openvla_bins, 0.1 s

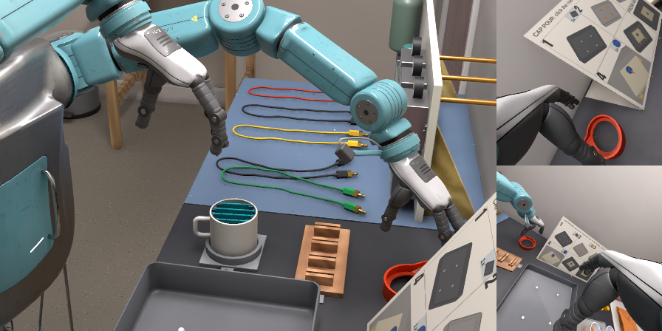R -86 -45 924, 0 87 50, 87 25 -42, 96, tips 15 -12 123, 21 106 124, 4 106 125. L 268 116 1150, 0 87 50, -75 -33 57, 96, tips 15 12 123, 21 -106 124, 4 -106 125. Base. Camera 788, 0 -87 -50

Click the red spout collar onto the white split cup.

128 130 129 128 128 128 255 128 128 128 128 128 128 128 128 128 128 131 129 128 128 128 255 128 128 128 128 128 128 128 128 128 128 128 128
